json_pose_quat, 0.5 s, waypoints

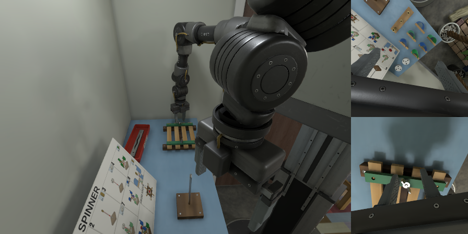R 71 -687 64, 0 0 -100, -99 16 0, 42. L 457 -9 424, 0 0 -100, 0 100 0, 110. Base. Camera 628 102 687, -47 -71 -53, -83 56 -1
{"right": {"position": [0.071, -0.687, 0.064], "rotation": [0.001, 0.648, -0.762, 0.000], "gripper": 0.042}, "left": {"position": [0.457, -0.009, 0.424], "rotation": [0.000, 0.000, -1.000, 0.000], "gripper": 0.110}, "base": [0.000, 0.000, 0.000]}

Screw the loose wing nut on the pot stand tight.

{"right": {"position": [0.085, -0.672, 0.061], "rotation": [0.002, 0.648, -0.762, -0.001], "gripper": 0.038}, "left": {"position": [0.457, -0.009, 0.423]}, "base": [0.001, 0.000, 0.000]}
